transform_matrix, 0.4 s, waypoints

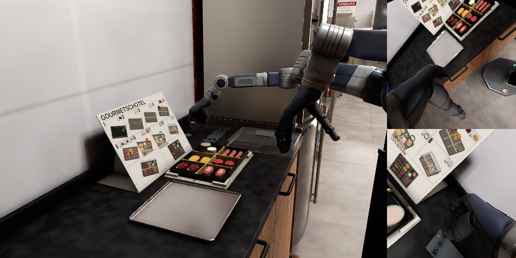R 520 -556 87, -1 1 -100, 98 -19 -1, 37, tips 15 11 125, 15 82 126, 6 44 74, -10 40 66, -21 39 60. L 303 185 272, -30 22 -93, -76 53 37, 96, tips 15 12 123, 21 -106 124, 4 -106 125, -13 -107 122, -28 -104 102. Base. Camera 624 888 549, -5 -95 -31, -100 7 -3
right matrix: 0.191 0.982 -0.007 0.520 0.982 -0.191 0.006 -0.556 0.005 -0.008 -1.000 0.087; gripper: 0.037; thumb: 0.015 0.011 0.125; index: 0.015 0.082 0.126; middle: 0.006 0.044 0.074; ring: -0.010 0.040 0.066; little: -0.021 0.039 0.060
left matrix: -0.575 -0.760 -0.302 0.303 -0.818 0.531 0.220 0.185 -0.007 0.374 -0.927 0.272; gripper: 0.096; thumb: 0.015 0.012 0.123; index: 0.021 -0.106 0.124; middle: 0.004 -0.106 0.125; ring: -0.013 -0.107 0.122; little: -0.028 -0.104 0.102
base: 0.000 0.000 0.000

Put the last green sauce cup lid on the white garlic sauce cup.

right matrix: 0.521 0.854 -0.004 0.557 0.854 -0.521 0.001 -0.668 -0.002 -0.004 -1.000 0.077; thumb: 0.014 0.011 0.125; middle: 0.006 0.044 0.073
left matrix: -0.575 -0.761 -0.302 0.303 -0.818 0.531 0.220 0.185 -0.007 0.374 -0.927 0.272
